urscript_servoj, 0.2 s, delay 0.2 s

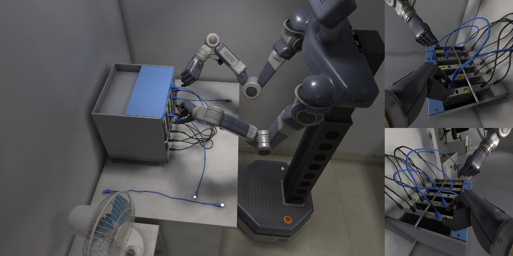R joints -18 36 34 96 31 -99 -112, 570 -128 276, 70 6 -71, -8 100 1, 9, tips 16 30 124, 16 64 125, 6 43 73, -10 41 66, -22 39 59. L joints -18 26 23 105 29 -85 -95, 555 108 269, 71 5 -71, -11 99 -4, 2, tips 14 -36 124, 15 -60 127, 7 -45 65, -10 -42 58, -21 -41 52. Torso joints 630. Base. Camera 391 948 1234, 8 -63 -77, -99 -11 -2
servoj([-0.3148, 0.6254, 0.5938, 1.6739, 0.5438, -1.7266, -1.9611]) # right
rq_move(232) # right
set_thumb([0.016, 0.030, 0.124]) # right
set_index([0.016, 0.064, 0.125]) # right
set_middle([0.006, 0.043, 0.073]) # right
set_ring([-0.010, 0.041, 0.066]) # right
set_little([-0.022, 0.039, 0.059]) # right
servoj([-0.3205, 0.4504, 0.4009, 1.8273, 0.5057, -1.4917, -1.6652]) # left
rq_move(250) # left
set_thumb([0.014, -0.036, 0.124]) # left
set_index([0.015, -0.060, 0.127]) # left
set_middle([0.007, -0.045, 0.065]) # left
set_ring([-0.010, -0.042, 0.058]) # left
set_little([-0.021, -0.041, 0.052]) # left
set_torso([0.630])
set_base([0.000, 0.000, 0.0000])

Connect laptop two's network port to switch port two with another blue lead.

servoj([-0.3141, 0.7096, 0.5958, 1.6506, 0.5125, -1.7418, -1.9058]) # right
set_index([0.015, 0.064, 0.125]) # right
set_middle([0.006, 0.043, 0.075]) # right
set_little([-0.021, 0.039, 0.060]) # right
servoj([-0.3649, 0.6273, 0.3525, 1.7356, 0.4599, -1.6108, -1.6317]) # left
rq_move(255) # left
set_thumb([0.016, -0.044, 0.122]) # left
set_index([0.017, -0.051, 0.124]) # left
set_little([-0.022, -0.041, 0.052]) # left
